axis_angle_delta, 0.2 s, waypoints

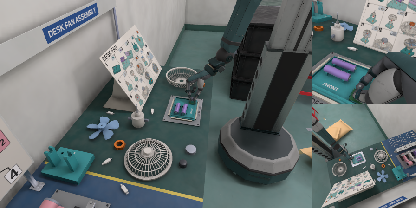R 429 -496 39, 49 0 -87, 1 -100 0, 0, tips 17 38 124, 19 53 125, 7 43 71. Base. Camera 1179 -436 608, -74 -24 -63, -28 96 -4

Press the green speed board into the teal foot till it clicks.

position: -0.1 0.2 -0.9; rotation: 0.76 0.65 -0.03 0.5; thumb: 0.1 1.6 -0.6; index: 0.1 -1.5 -0.6; middle: 0.0 0.0 -0.2
base: 0.0 0.0 0.0
